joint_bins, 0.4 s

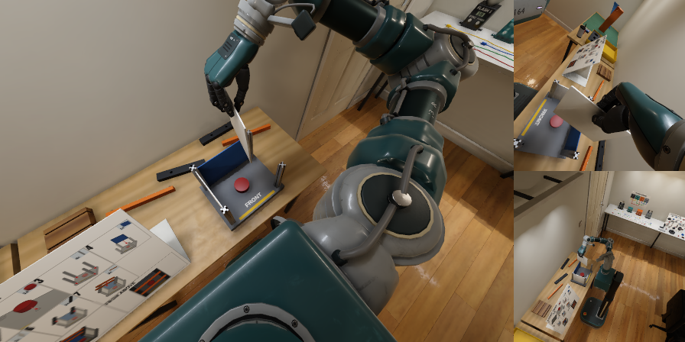R joints 87 76 -65 119 125 -79 -37, 382 -186 377, -1 3 -100, 10 99 3, 0, tips 15 39 124, 21 53 126, 4 52 126, -12 51 121, -28 50 109. Torso joints 740. Base. Head -37 62. Camera 103 -44 661, 37 -28 -89, -60 -80 0

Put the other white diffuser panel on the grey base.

112 153 131 113 152 91 48 0 128 128 128 128 128 128 128 128 128 127 129 128 128 128 128 128 128 128 128 128 128
